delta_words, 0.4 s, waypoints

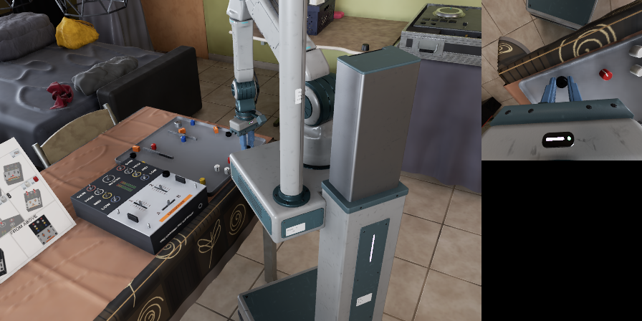R -24 813 1293, 0 100 0, -74 0 -67, 22. Base. Camera 842, -3 56 83, 100 6 0

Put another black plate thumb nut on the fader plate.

R left 31 up 39 near 34 ccw 21 tipright 1 close 22
